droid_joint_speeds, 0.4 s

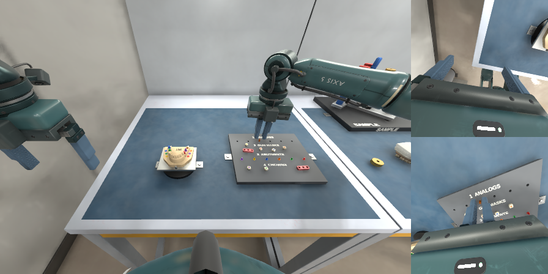R joints 98 37 -92 89 -83 93 -120, 504 -177 36, -1 0 -100, -14 -99 0, 13. L joints -7 125 26 128 -53 81 -134, 311 277 124, 0 0 -100, 0 -100 0, 110. Torso joints 274. Base. Head 0 40. Camera 114 0 351, 77 0 -64, 0 -100 0

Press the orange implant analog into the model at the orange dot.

[-0.04, 0.00, -0.01, 0.01, -0.03, -0.04, 0.00, 0.88, 0.00, 0.00, 0.00, 0.00, 0.00, 0.00, 0.00, 0.00, 0.000, 0.000, 0.000, 0.000, 0.00, 0.00]
